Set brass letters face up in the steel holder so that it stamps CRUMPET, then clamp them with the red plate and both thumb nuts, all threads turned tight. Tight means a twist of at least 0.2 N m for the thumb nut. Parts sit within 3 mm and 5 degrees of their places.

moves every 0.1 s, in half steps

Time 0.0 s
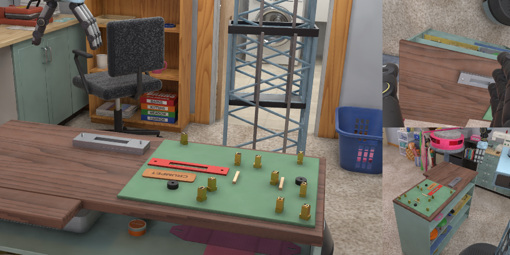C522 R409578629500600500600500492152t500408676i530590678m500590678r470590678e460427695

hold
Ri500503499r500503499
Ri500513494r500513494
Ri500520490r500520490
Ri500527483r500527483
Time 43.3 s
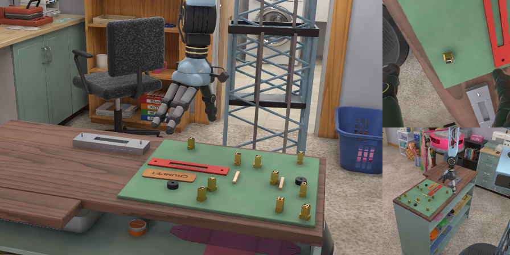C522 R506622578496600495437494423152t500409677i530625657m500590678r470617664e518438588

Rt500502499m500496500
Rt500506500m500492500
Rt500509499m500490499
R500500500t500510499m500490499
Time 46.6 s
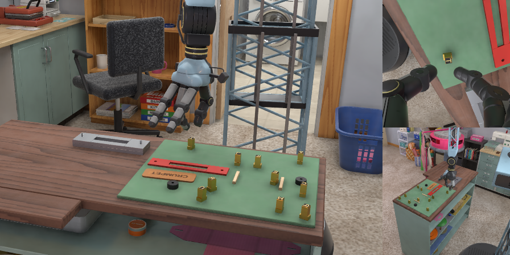C522 R505622578496600495437494423027t500473676i530623658m500523678r470623658e518438588

R500500500500498500500
Rr500502498
R497502501500498500500
R497502501500496500500
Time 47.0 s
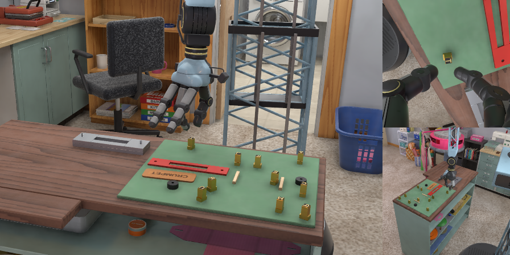C522 R505622578496600495438494422026t500474676i530623658m500523678r470623659e517438589

R500502500
R500502500500498500500
R498502499500498500500
R498502499500498500500
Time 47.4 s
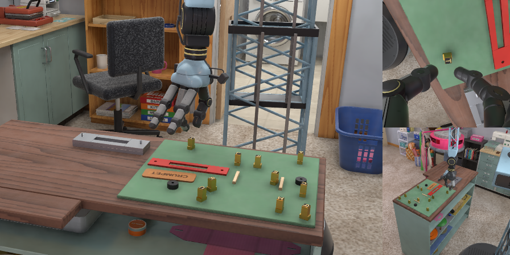C522 R505623578497600495440494420026t500474676i530623658m500523678r470623659e517439589

R498502499500498500500
R498502499500496500500
hold
R497502501500496500500
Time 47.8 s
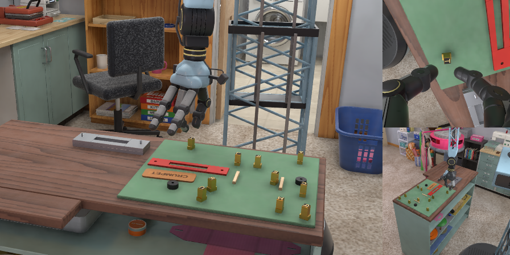C522 R504623578497600495441494419026t500474676i530623658m500523678r470623659e516439589

hold
R500502500500496500500
R500502500
R498502499500496500500
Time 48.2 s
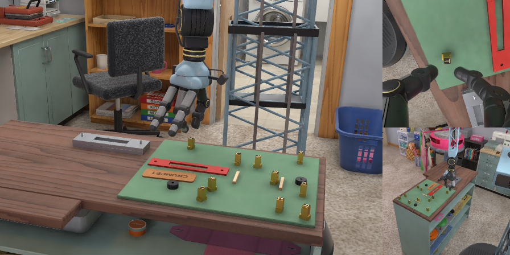C522 R504624578497600495444494418026t500474676i530623658m500523678r470623659e516440589

R498502499
R498502499500496500500
R500502500
R500502500500498500500
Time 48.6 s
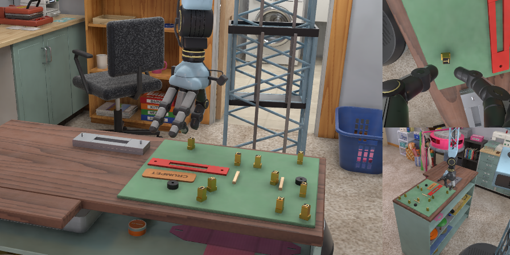C522 R504624577497600495446494416026t500474676i530623658m500523678r470623659e515440589

R497502501500496500500
R497502501
R498502499500498500500
R500502500499496502500
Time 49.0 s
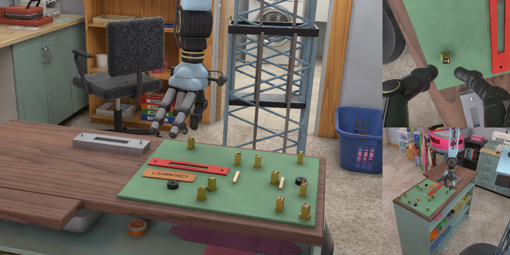C522 R503625577497600495448494415026t500474676i530623658m500523678r470623659e515441589

hold
R500500500500498500500
R498500499500498500500
R498502499500498500500
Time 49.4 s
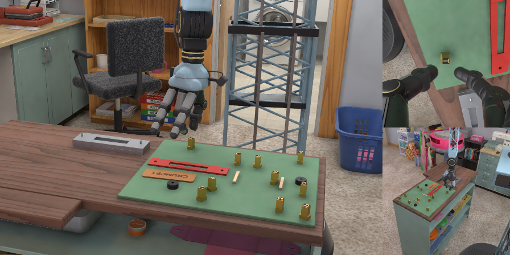C522 R503625577497600495450494414026t500474676i530623658m500523678r470623659e516441589

R499502497500498500500
R498502499500498500500
R497500501500498500500
R500500500
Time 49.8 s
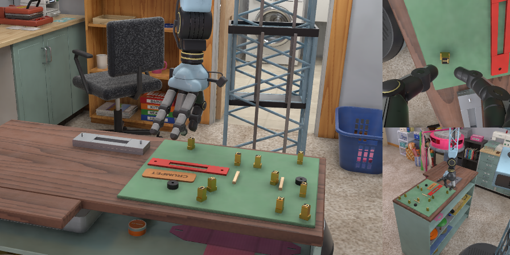C522 R503625577497600495451494413026t500474676i530623658m500523678r470623659e515441589

R501500498500498500500
R500502500
hold
hold
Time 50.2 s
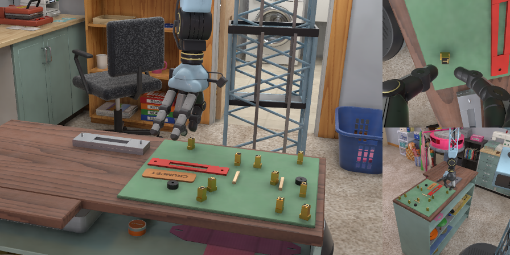C522 R503626577497600495452494413026t500474676i530623658m500523678r470623659e515442589

R498500499
hold
hold
R500500500
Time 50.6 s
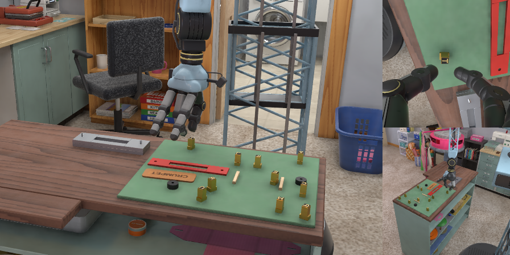C522 R503626577497600495452494413026t500474676i530623658m500523678r470623659e515442589

hold
hold
R511522495500498500500t500502500m500498500r500502498
R518540491500496500500t500505500m500495500
R514536493
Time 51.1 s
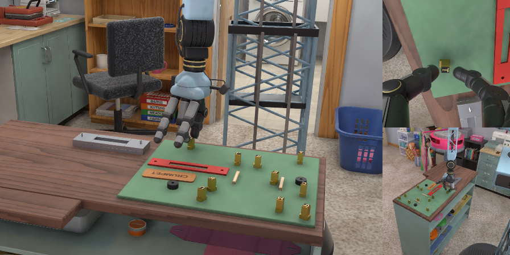C522 R505631576497600495453494412020t500477676i530623658m500520678r470622659e517446587

R504518498t500504500m500496500
R499508502t500504500m500496500
Rt500504500m500496500
Rt500502500m500499500
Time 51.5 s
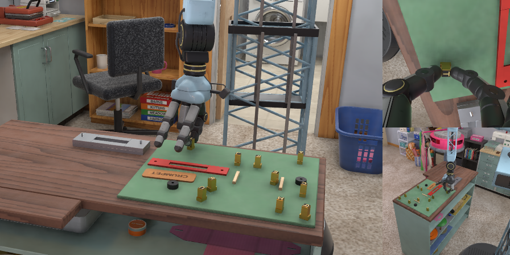C522 R505633576497600495453494412012t500481676i530623658m500516678r470622659e517449586

Rt500503499i500500499m500495498r500502498
Rt500507497i500497502m500488495r500498501
Rt500511495i500494505m500482492r500494505
Ri500493505r500493506
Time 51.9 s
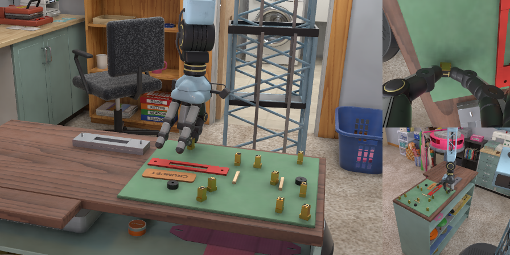C522 R505633576497600495453494412009t500482675i530615665m500514677r470615665e517449586

Rt500511496i500495504r500494504
Ri500496503r500495503
Rr500495503
Ri500499501r500492505
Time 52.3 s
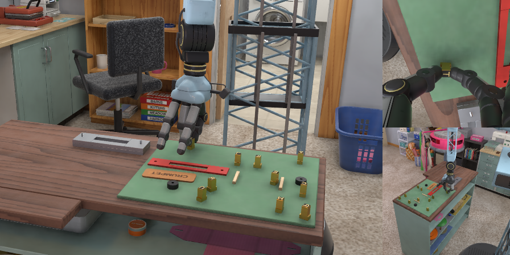C522 R505633576497600495453494412009t500483675i530609669m500514677r470609669e517449586

Rr500492505
hold
R500496500
R500476500r500497501
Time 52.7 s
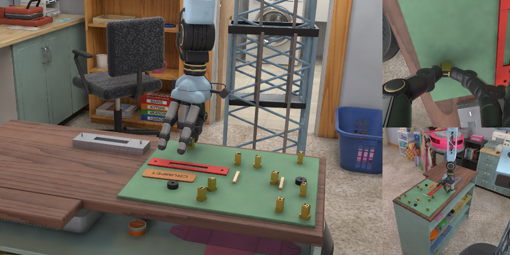C522 R505632576497600495453494412009t500483675i530608670m500514677r470602674e517449586

R497454501
R478432500500496500500
R456420501500492500500i500499500r500496502
R430438504500490500500
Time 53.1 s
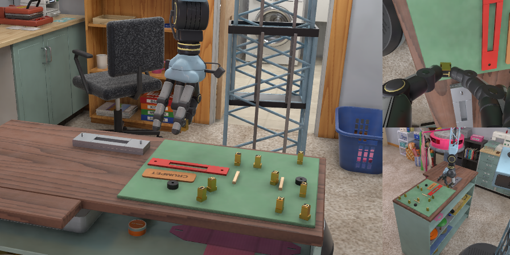C522 R498617576496600494457493410008t500483675i530607671m500514677r470598675e512436592

R415466505501486498500i500498501r500496502
R403484505501484498500i500494503e391498590
R391492504500482500500e401512586
R387502506498480499500e414522577
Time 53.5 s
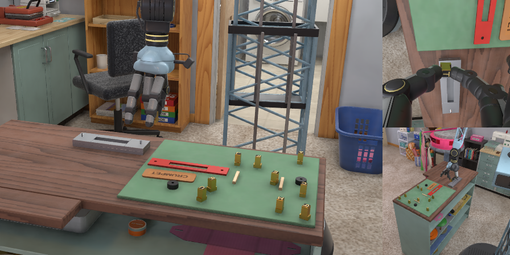C522 R477614577497600495469494405008t500483675i530602673m500514677r470595676e492434610

R388510504498484499500i500495502r500499500
R400520502498488499500
R437532504i500495502
R473532501
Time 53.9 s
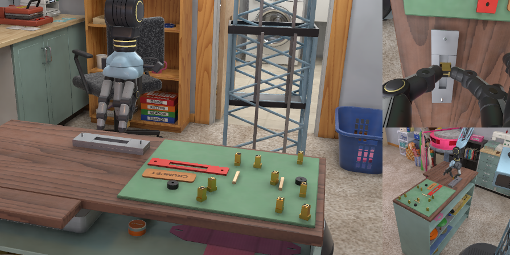C522 R459620578499600494476494403008t500483675i530597675m500514677r470594676e477443623

R494518498
hold
hold
hold
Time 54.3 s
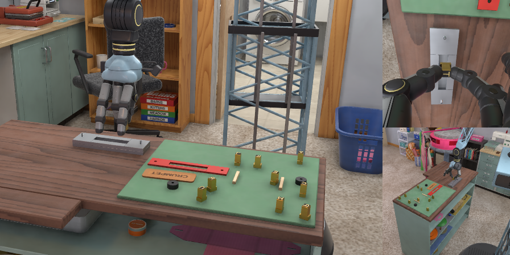C522 R459621578499600494476494403008t500483675i530596676m500514677r470594676e477445623

R503502499
R502506501
R499510502
R497510501501500498500
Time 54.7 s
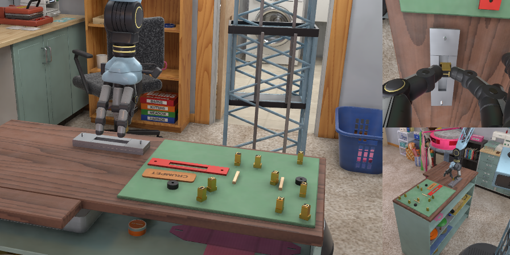C522 R459622578499600494476494403008t500483675i530596676m500514677r470594676e477446623

R499510502
R499510504501500498500
R499510504
R499510502501502498500
